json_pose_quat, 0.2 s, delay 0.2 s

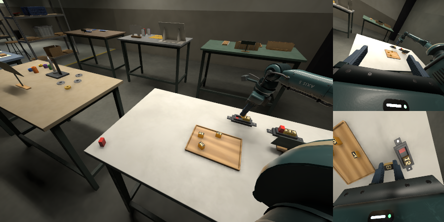R 411 -581 103, 20 9 -98, 42 -91 0, 25. L 368 190 319, 34 -94 -7, -91 -35 21, 110. Base. Head -25 38. Camera 107 -37 503, 71 -34 -62, -43 -90 0
{"right": {"position": [0.411, -0.581, 0.103], "rotation": [0.022, -0.971, -0.212, -0.109], "gripper": 0.025}, "left": {"position": [0.368, 0.190, 0.319], "rotation": [0.448, 0.640, -0.354, 0.514], "gripper": 0.110}, "base": [0.000, 0.000, 0.000], "head": [-0.443, 0.662]}

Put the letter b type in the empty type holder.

{"right": {"position": [0.443, -0.626, 0.077], "rotation": [0.041, -0.938, -0.326, -0.109], "gripper": 0.019}}
